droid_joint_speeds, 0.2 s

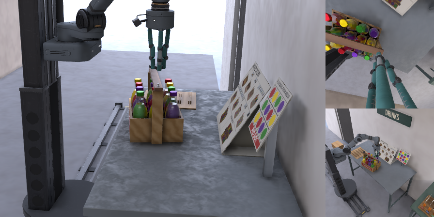R joints 42 0 39 64 -27 93 -143, 504 -402 299, 0 0 -100, 96 -29 0, 29. Torso joints 800. Base. Camera 681 -1989 660, -9 95 -31, 99 11 3

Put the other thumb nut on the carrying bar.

[-0.01, 0.02, 0.04, 0.19, 0.12, -0.29, 0.11, 1.00, 0.000, 0.000, 0.000, 0.00]
